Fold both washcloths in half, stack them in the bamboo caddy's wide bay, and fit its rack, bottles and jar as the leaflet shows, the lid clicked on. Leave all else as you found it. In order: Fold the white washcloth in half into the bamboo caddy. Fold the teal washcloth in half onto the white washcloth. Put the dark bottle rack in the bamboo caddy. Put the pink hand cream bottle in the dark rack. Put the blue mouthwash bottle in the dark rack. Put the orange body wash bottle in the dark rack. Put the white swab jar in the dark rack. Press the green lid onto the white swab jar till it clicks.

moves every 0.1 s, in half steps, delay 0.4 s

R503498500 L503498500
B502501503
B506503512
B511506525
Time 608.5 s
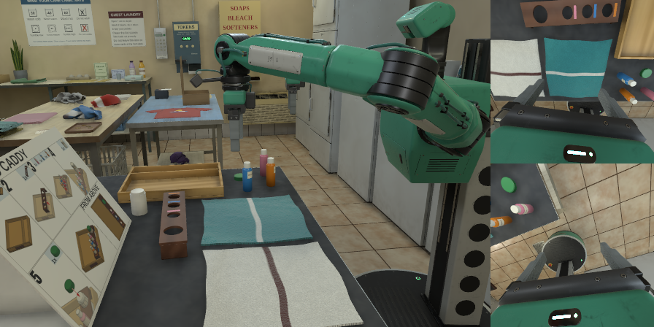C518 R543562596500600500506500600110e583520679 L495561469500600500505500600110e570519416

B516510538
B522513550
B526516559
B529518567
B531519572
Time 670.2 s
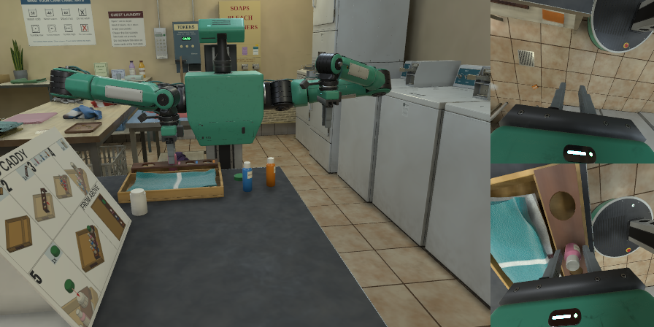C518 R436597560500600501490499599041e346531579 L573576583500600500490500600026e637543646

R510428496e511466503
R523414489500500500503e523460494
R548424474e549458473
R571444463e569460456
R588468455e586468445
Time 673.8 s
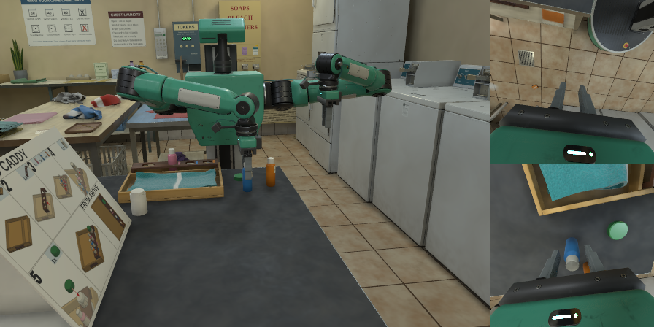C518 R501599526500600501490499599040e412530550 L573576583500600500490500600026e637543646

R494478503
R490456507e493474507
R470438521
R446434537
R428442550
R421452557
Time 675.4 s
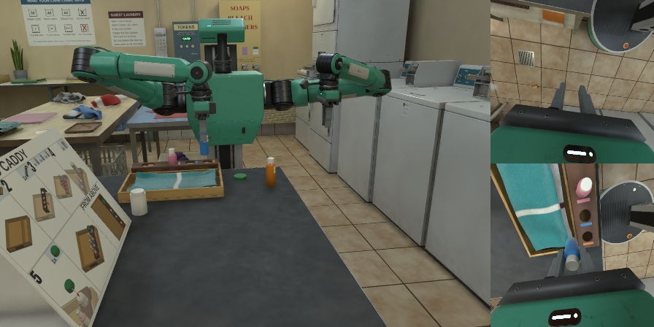C518 R463576553500600500490500599028e373515565 L573576583500600500490500600026e637543646

R496520504
R499506501
hold
hold
R499514501
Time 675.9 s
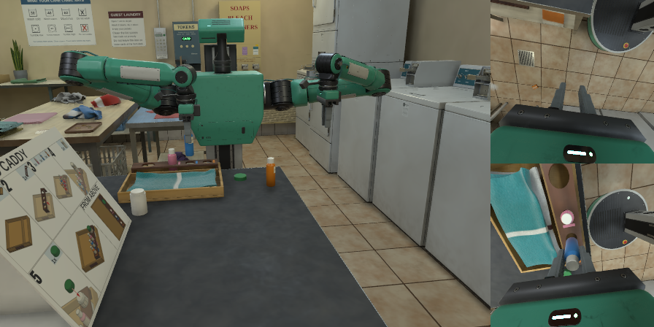C518 R451581562500600501490499599028e359519573 L573576583500600500490500600026e637543646

R499530501
R499542501
R497544503
R497546503e501518490
R497542503e503516492
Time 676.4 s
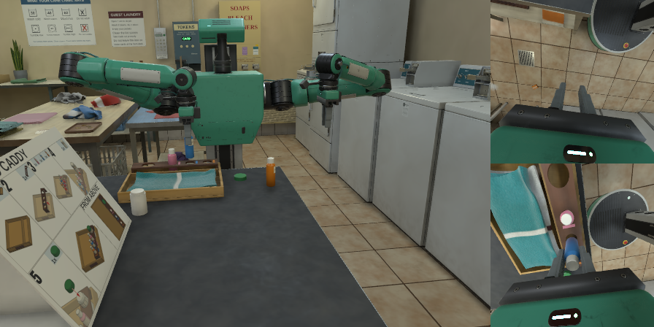C518 R451583561499600501490499599028e359520572 L573576583500600500490500600026e637543646

R500534503e503514492
R499522501e500512494
R499510501e500506497
hold
hold
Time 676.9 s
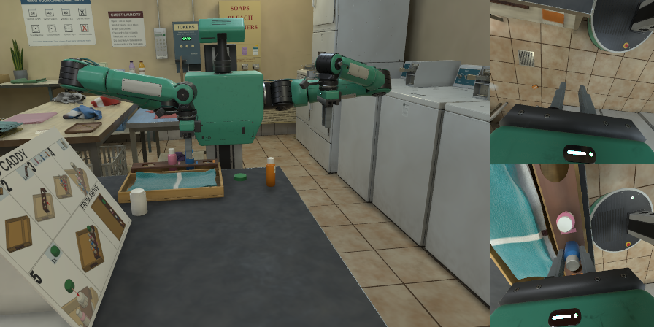C518 R451595561499600501490499599028e359524570 L573576583500600500490500600026e637543646

hold
R499500501500500500513
hold
hold
hold
R499494501
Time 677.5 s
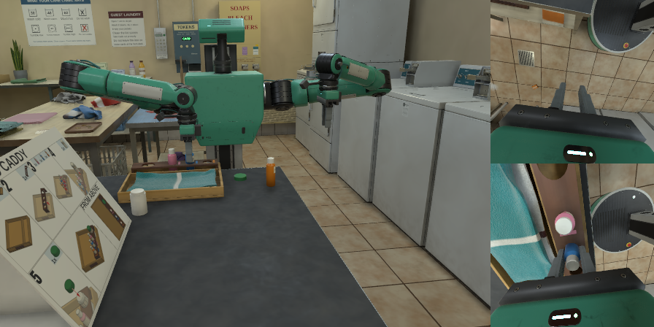C518 R451597561500600501490499599028e360526569 L573576583500600500490500600026e637543646

R499476501
R500454500
R508428497
R523414491500500500503e521458504
R551424480e549456487
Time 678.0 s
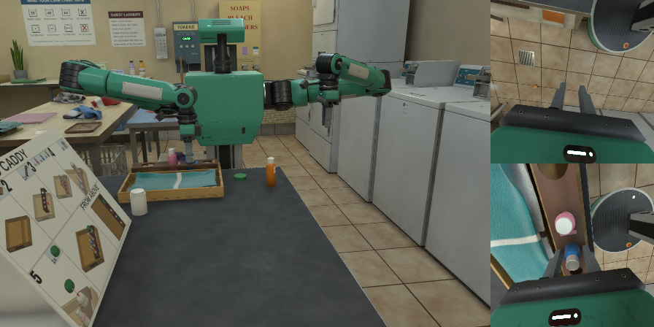C518 R451597561499600501490499599041e360526569 L573576583500600500490500600026e637543646

R576446472e576464469
R592470467e592476459
R598486465e598486459
R600500464e602496460
R600508464499500499503e602504463
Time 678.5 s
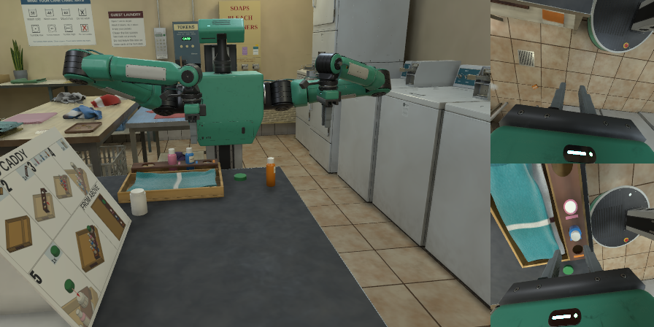C518 R458578558500600501490499599044e364517570 L573575583500600500490500600026e637543646

R600514464e602508469
R598518465e600514473
R598522465e600520476
R595524465499500499503e600522481
R593526466e600524487
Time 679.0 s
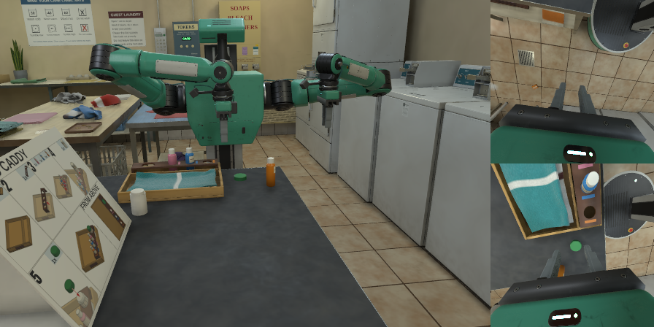C518 R485577549499600501490499599047e390514560 L573576583500600500490500600026e637543646

R586524467
R568518474
R545512483
R523506491
hold
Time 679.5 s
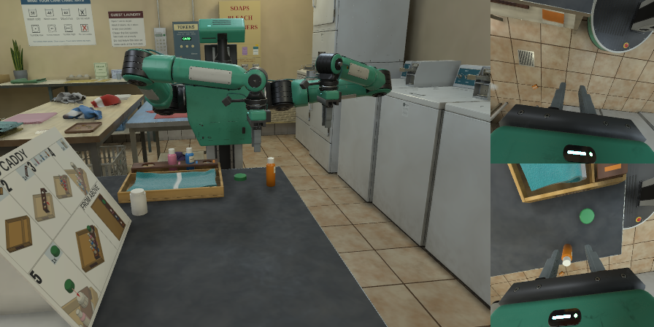C518 R511583540499600502490498599050e417518554 L573576583500600500490500600026e636543646

hold
hold
R497516503
R497536503
R496552501
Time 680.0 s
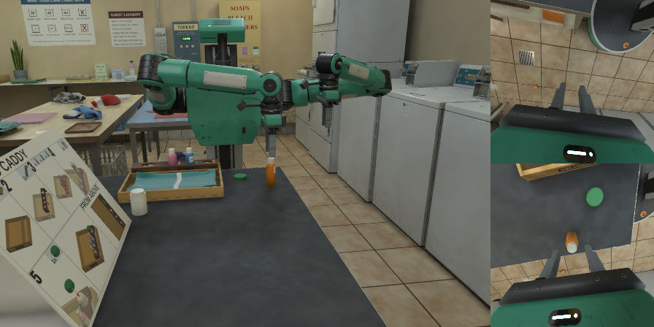C518 R520585536500600501490499599050e428521554 L573576583500600500490500600026e636543646

R497556500
R497548503
R499532504
R497514503
hold
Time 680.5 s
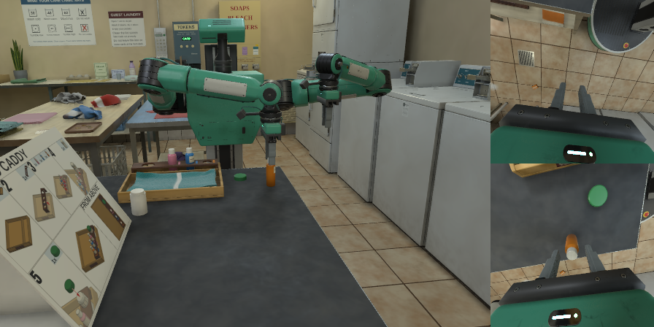C518 R519593536500600501490499599050e428525553 L573576583500600500490500600026e636543646

hold
R499498501500500500460
R499498501500500500460
R499498501500500500462
hold
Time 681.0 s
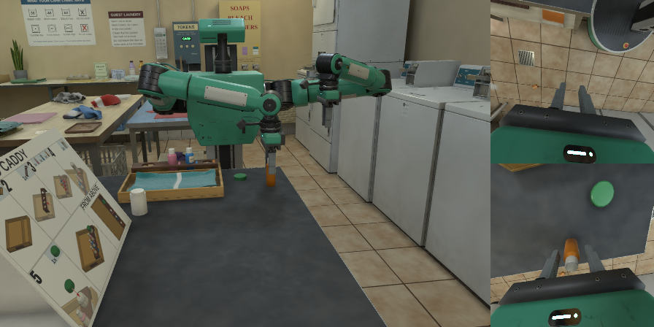C518 R519599536500600501490499599050e429529552 L573576583500600500490500600026e637543646

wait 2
R496478501
R489456506
R467438516
R445436530e446458509
R424442537e426456511
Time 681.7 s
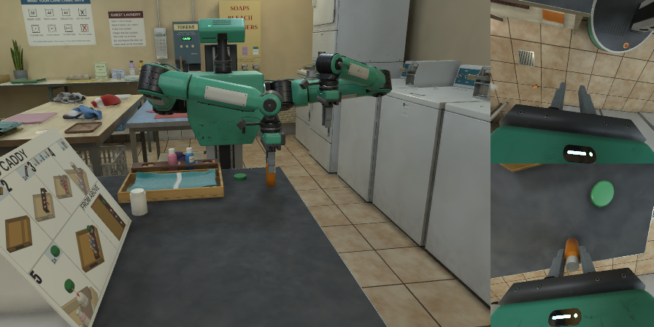C518 R519600536500600501490499599028e429529552 L573576583500600500490500600026e636543646

R415452543
R410462545
R408466547
R407470548
R407474548
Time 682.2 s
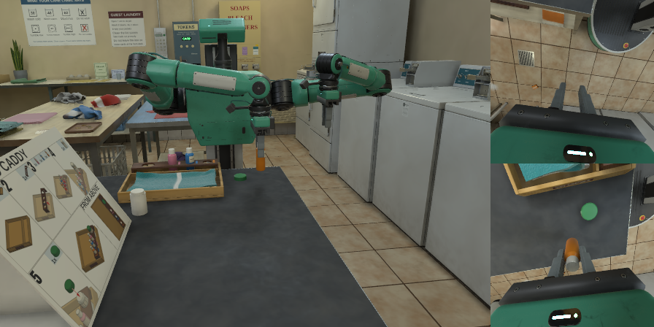C518 R509586541500600500490500599028e417519554 L573576583500600500490500600026e637543646

R405478550e408486530
R407482548e411490533
R412494545e418502531
R427510540e431512524
R453524524e458516511
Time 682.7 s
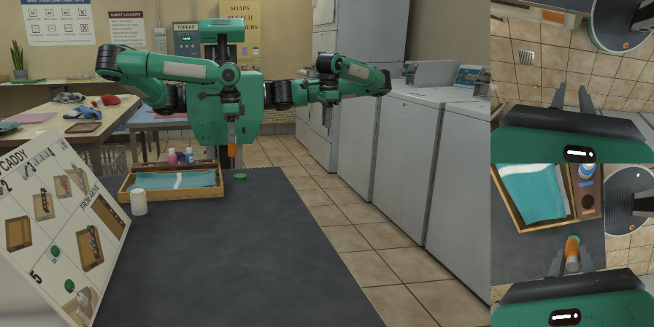C518 R486578553500600500490500600028e393514559 L573576583500600500490500600026e637543646

R480530511e484514499
R496522504
hold
hold
hold
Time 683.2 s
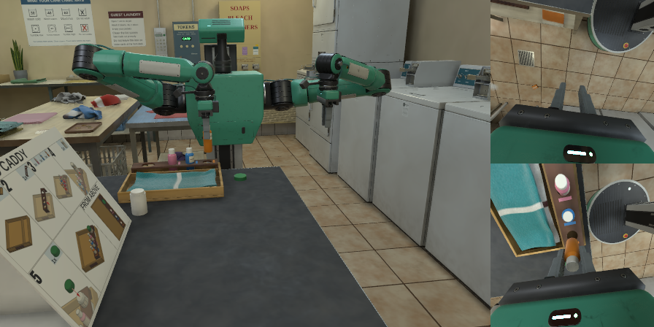C518 R466578563500600501490499600028e374514566 L573575583500600500490500600026e637543646

R496512501
R494530500
R496542501
R497544503
R497544503
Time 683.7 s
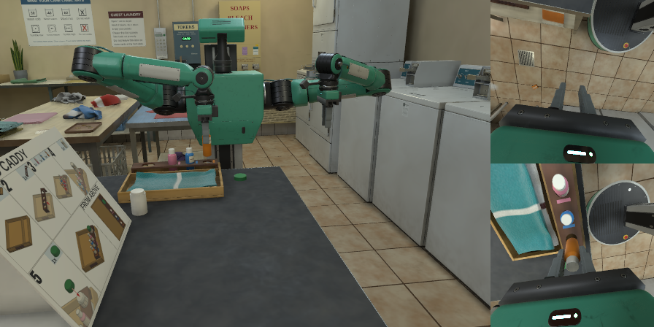C518 R466582563500600501490499599028e373515565 L573576583500600500490500600026e637543646

R499540501
R499532501e504514493
R499522501e504506496
R497510503
hold
